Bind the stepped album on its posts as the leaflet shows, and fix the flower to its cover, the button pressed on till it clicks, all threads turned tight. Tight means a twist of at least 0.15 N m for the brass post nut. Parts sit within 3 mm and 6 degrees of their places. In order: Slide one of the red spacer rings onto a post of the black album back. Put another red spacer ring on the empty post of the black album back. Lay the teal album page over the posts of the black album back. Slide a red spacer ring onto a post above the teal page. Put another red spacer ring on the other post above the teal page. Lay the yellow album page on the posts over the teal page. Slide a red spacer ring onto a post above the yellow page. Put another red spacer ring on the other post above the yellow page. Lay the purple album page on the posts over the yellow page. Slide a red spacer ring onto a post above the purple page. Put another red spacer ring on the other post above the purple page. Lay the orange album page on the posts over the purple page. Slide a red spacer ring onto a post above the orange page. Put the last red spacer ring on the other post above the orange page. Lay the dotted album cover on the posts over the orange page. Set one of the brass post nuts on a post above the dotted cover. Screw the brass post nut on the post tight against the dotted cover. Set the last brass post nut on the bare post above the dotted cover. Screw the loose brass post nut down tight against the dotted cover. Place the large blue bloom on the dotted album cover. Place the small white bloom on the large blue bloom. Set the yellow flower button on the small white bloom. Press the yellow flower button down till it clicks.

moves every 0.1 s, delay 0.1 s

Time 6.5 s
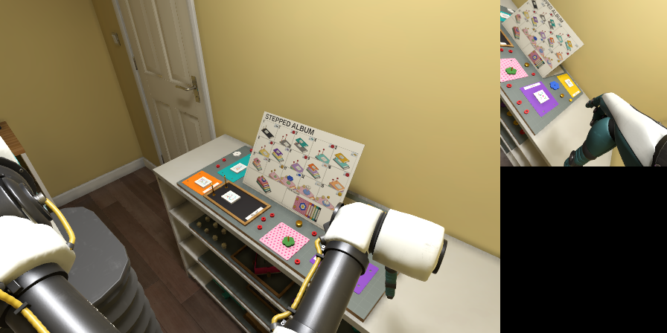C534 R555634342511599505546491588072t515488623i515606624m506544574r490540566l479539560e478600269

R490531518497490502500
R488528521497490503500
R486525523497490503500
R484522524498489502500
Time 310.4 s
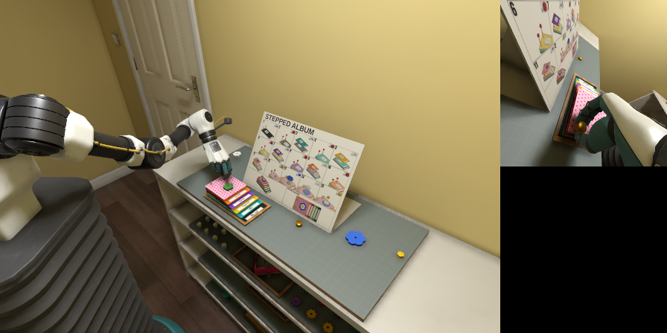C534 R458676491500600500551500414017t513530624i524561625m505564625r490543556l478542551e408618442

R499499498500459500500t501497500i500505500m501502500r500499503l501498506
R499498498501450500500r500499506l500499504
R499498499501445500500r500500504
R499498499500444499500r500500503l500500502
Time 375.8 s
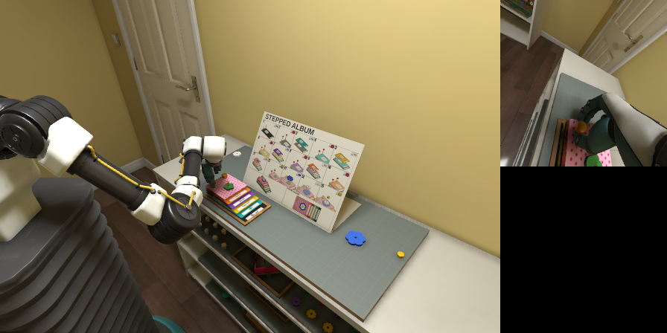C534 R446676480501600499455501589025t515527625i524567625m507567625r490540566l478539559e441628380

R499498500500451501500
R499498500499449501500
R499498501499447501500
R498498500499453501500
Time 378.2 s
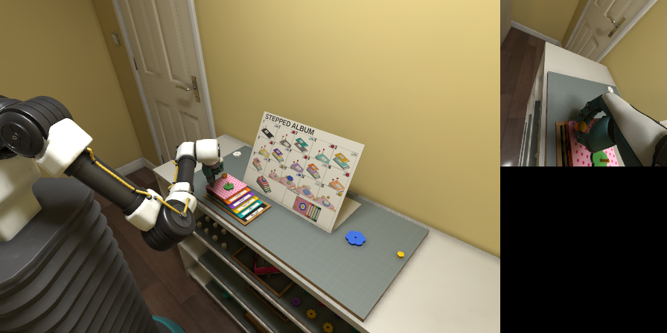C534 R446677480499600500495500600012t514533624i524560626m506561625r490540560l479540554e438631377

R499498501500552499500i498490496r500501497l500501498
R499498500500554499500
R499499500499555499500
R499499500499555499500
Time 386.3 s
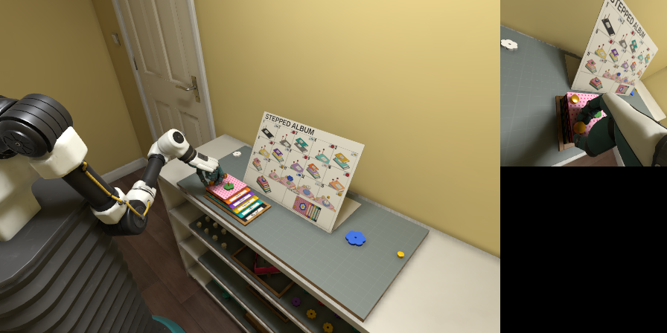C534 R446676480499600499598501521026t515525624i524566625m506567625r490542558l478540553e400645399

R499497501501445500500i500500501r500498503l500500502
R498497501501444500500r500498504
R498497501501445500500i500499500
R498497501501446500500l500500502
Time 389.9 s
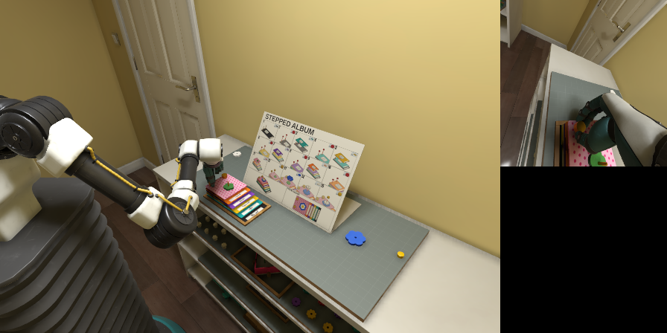C534 R447677480499600499487500599012t513532624i525560625m506558625r490540558l479540553e437631378

R498499500500553499500t506524491r499501499l500501499
R498498500500554499500
R498498500499555499500
R498499501499556500500t506524491i496487495r500501499
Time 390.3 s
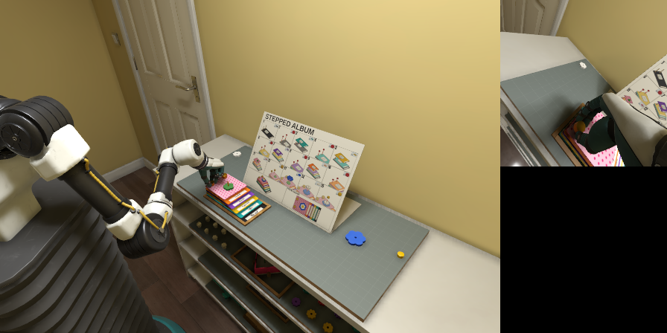C534 R447677480499600500556500583012t514532624i525560625m507558625r490541557l478542551e416642382

R498499501499555500500
R499498501499555499500
R499498501499556499500
R499499501499555500500t508525490r500501499
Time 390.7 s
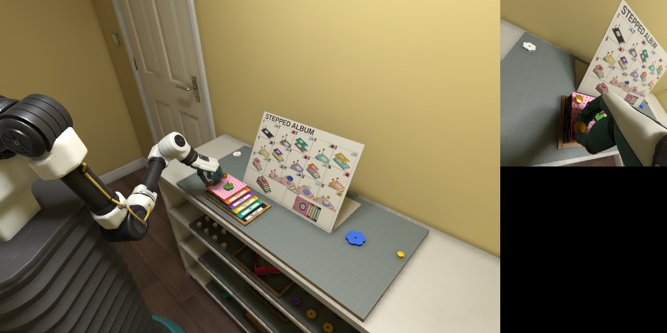C534 R446677480499600501600501509012t514532624i524559625m507558625r490542556l478542551e398644404

R498498500499548500500
R498498500499529499500
hold
R499498499
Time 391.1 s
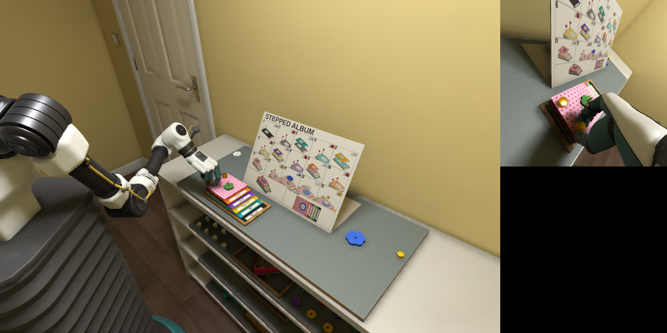C534 R446677480500600500590500456012t513531624i524559625m507558625r490543556l478542551e398640415

R499498499500501501500
hold
hold
R499497500t508523492i498488496m499491496
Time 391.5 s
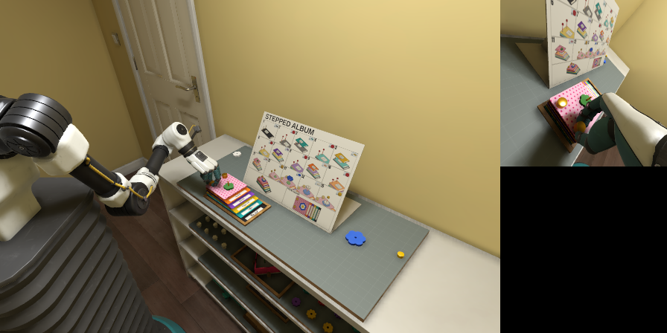C534 R446677480500600500590500455012t514531624i524559625m507558625r490543556l478542551e398640416

R499495500t504510497i499495498m499496498
Rt500499500i500501500m500501500
R499497499500496500500t500497500i500502500m501503500
R499498499500478500500t500496500i500504500m501504500
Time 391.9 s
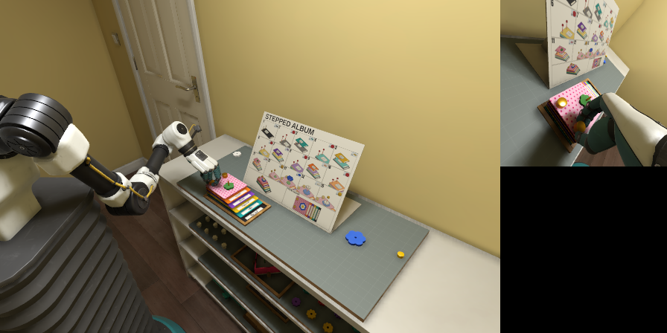C534 R446676480500600500590500455014t514531624i524561625m506559625r490543556l478542551e398640416

R498498499500457500500t501495500i499506500m500508500r500499502l500499501
R499498498500446500500m499508500r500498506l500499503
R499498498501445500500t501499500i500503500m499504500r500499505l500499503
R499498499501444500500r500499503l501499505
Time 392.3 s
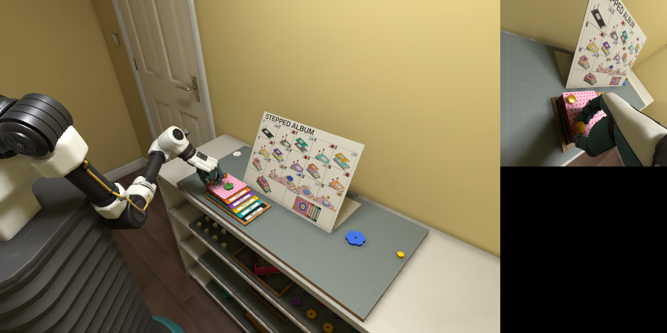C534 R446676480499600499600501504027t514525624i523566625m507567625r490542558l478541552e399644403

R499498500501444500500r500498504l501499504
R499499500500444500500l500500503
R499499500500443500500r500499503l500500502
R499499500501445501500r500500502
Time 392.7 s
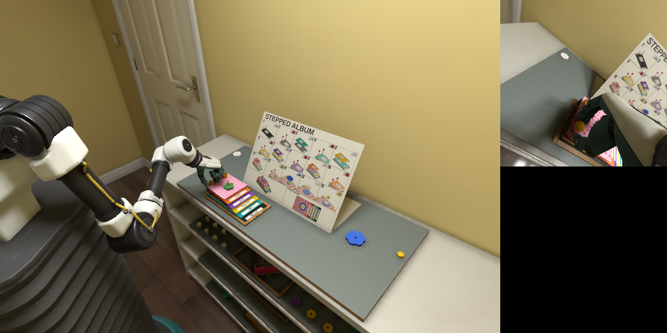C534 R446676480500600499566501575027t515526624i524567625m506568625r490539564l478540557e412644385

R499498500501448501500
R499498500500451501500r500501501l501500501
R499498500500452501500
R499498501500461501500l500499501
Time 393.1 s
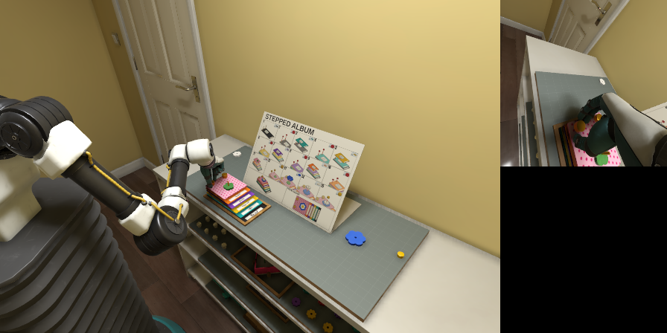C534 R446676480501600499497501600027t515526624i524567625m506568625r490540565l479540559e434633377

R499498501500479501500
R499498500500494501500
hold
hold
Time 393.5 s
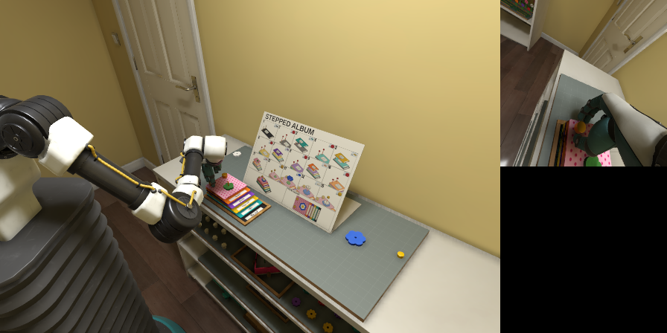C534 R446676480500600500462500592027t515526624i524567625m506568625r490540566l478539560e442627380

R499500501t500504500i500495500m500496500
R500501502
Rt500504500i500495500m500496500
Rt500504500i500495500m500496500
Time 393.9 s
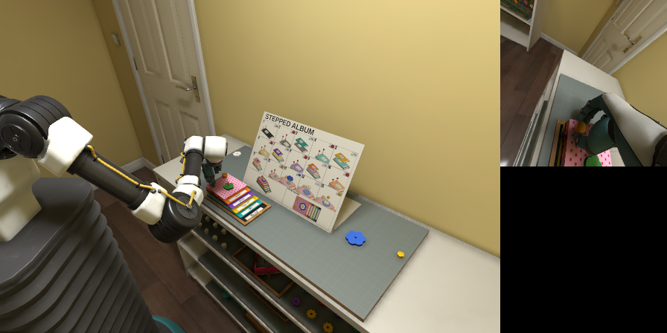C534 R446676480500600500462500593020t515529624i524563625m506565625r490540566l478539560e441628381

Ri500499500m500496500
Rt500499500m500496500
Rt500501500i499498499m501500500
Rt501511497i499492498m500496498r500500499l501500499
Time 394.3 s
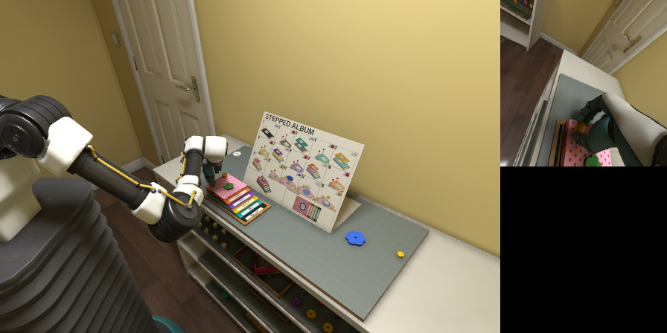C534 R446676480500600500462500593017t515530624i524562626m506561625r490540566l478539560e441628381

Rt502520494i498489497m499492496r500500497l501500497
R499499500500501500500t502520493i498488496m499491496
R499499500500508500500t502520493i498488496m500491496r500500497l501500497
R498499500500515500500t502520493r500500497l501501497
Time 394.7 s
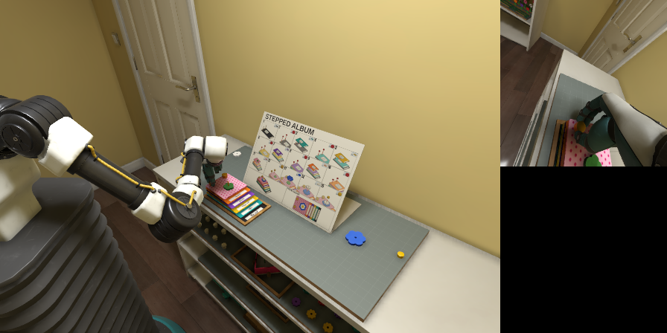C534 R447677480500600500463500593014t515532624i524561626m506560624r490540563l479539557e441628381

R498499500500519500500i498487496
R499499500500520500500t504521493i497488496m499491496r500500497l500500498
R499499500500520499500t506522492m499490496l500500498
R499499500500519499500t507520493i497490496m499491496r500501497l500500498
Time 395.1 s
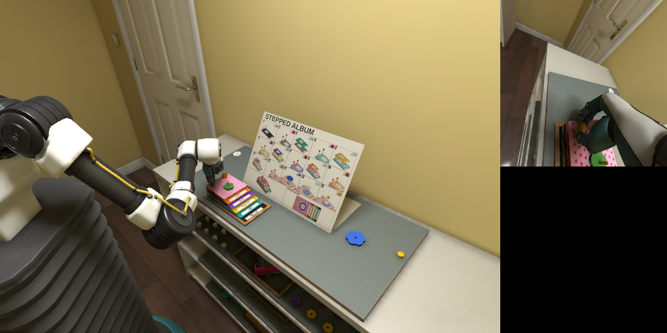C534 R446677480499600500490500599012t511532624i524559625m506560624r490540560l479539554e435632378

R499499500500520500500t508523492i497488496m500490496l500501498
R499499500500520500500t510525491i497487495m500489495
R499499500500520500500t510526489i497486494m499488494r499501499l500501499
R499499501500520499500t511526490l500501499
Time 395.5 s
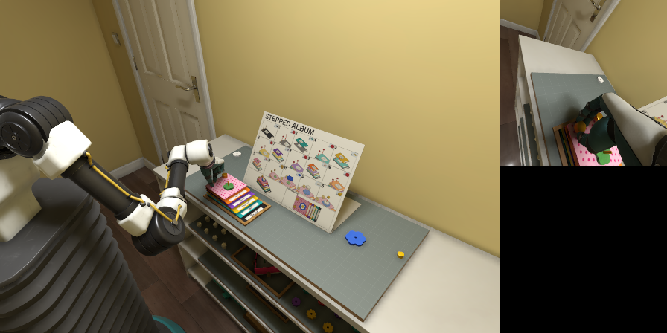C534 R446677480499600500515500599012t510533624i524559626m506560625r490541557l479540552e430636378

R499499501499519499500r500501499
R499499501499520500500
R500498501500520500500
R500498500500520499500t511526489i497486495m501489495r499501499l500501500
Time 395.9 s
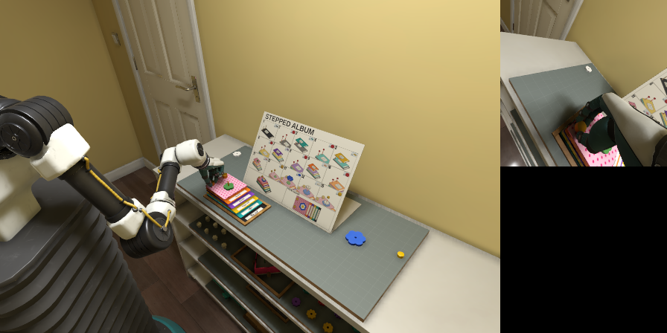C534 R446677480499600500542501591011t511533624i524559625m505559624r490542556l478541551e421641380

R499499500500519499500
R499499500500518500500
R499499501500512500500t512526489
hold
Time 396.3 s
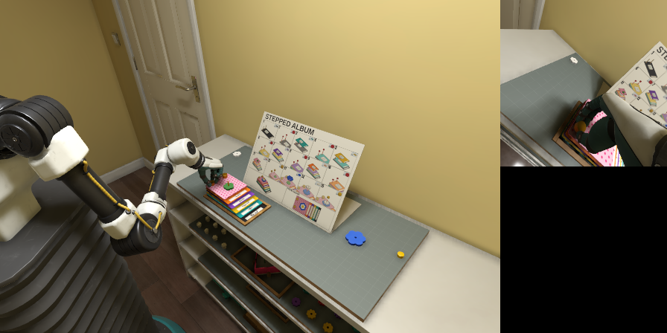C534 R446677480500600500565500576011t512533624i525559625m506560625r490543556l478542551e413644384

hold
R499497501t509520493i497489496m499491496
R499496501t503507498i499496499m500497499
Rt500499500i500501500m500501500
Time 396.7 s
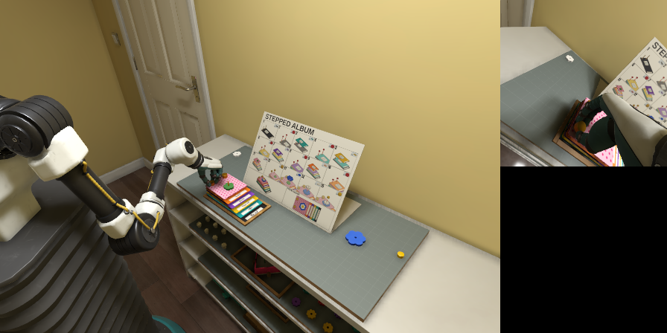C534 R446677480500600500568500573011t513533624i525559625m506560625r489543556l478542551e411644385

R499497500500497500500t500497500i500503500m500503500
R499498500500479500500t500496500i500505500m500505500
R499498500500460500500t502494500i500509500m500507500r500500503l501498503
R500499499499450500500t503495500i499506500m500505500r500499504l500499503
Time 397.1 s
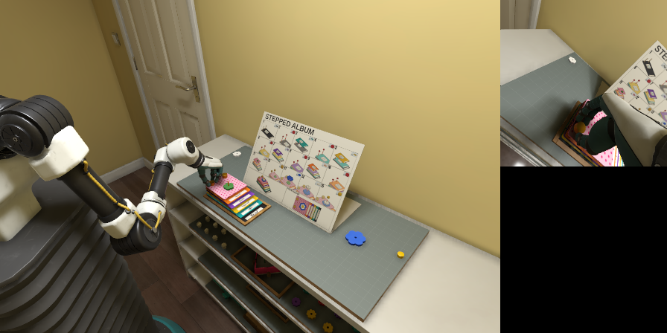C534 R446676481500600500559500581019t512529624i525562625m506563625r489543556l478542551e415643384

R500499499500449500500t502498500r500498507l500499504
R499498500500450500500i499500500r500499504l500499502
R498498500500452501500t501501500i499500500r500501504l501498504
R498498500501465501500r500500502
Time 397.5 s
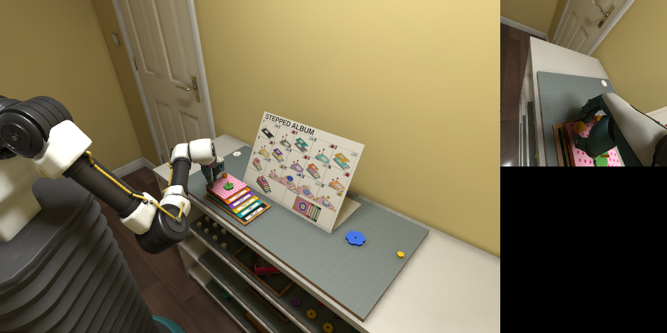C534 R447676480501600499493501600028t514525624i525568625m506568625r490541562l478540555e435632378

R499498500501484501500r500500502l501499503
hold
Rr500499501
Rr500499501l500500501
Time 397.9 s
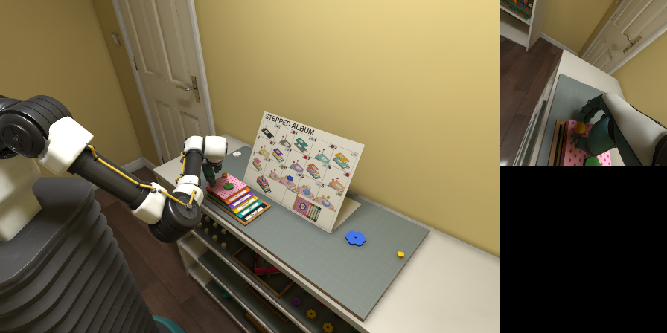C534 R446676481500600500462500593027t515525624i524568626m506568625r490541565l479539559e441628381

Rt500504500i500495500m500496500
hold
Ri500494500m500496500
R499499500t500503500i500494500m500496500
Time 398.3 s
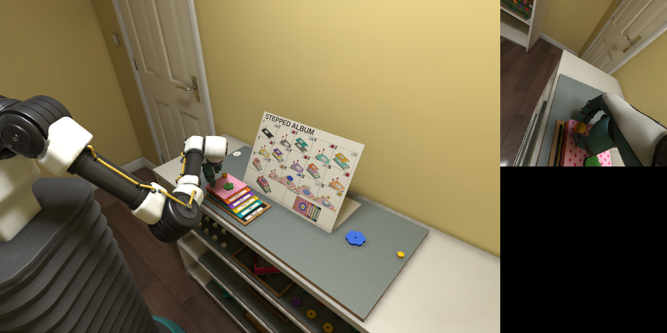C534 R446676480500600500463500593020t515529624i524564626m506565625r490540566l478539560e441628381

Rt500503500i500494499m500496500
Rt500499500i500499499m500496500
Rm500495500
Rt500507499i499494499m500498499
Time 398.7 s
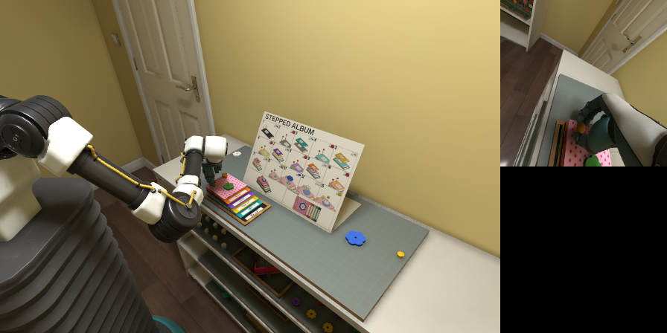C534 R446676481500600500463500593017t515529624i524561626m506561625r490540566l478539560e441628381

Rt501517495i498489497m500494496r500500497l501501498
Rt502521493i498488496m499492495l501501497
Rt502519494r500500497
Ri498488496m500491497r500500497l501500498
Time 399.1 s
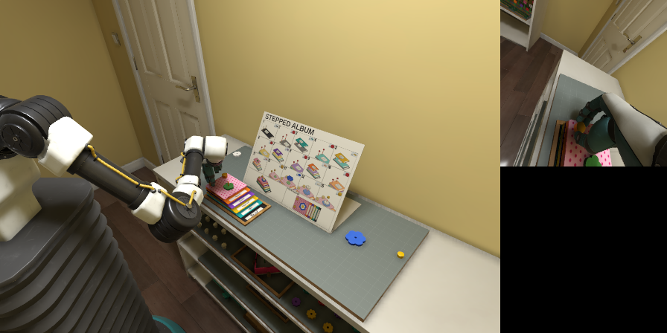C534 R446676480500600500463500593013t515531624i524560625m506560624r490540563l479540557e441628381

Rl501500498
Rr500500497l500500498
hold
Rr500501497l500500498
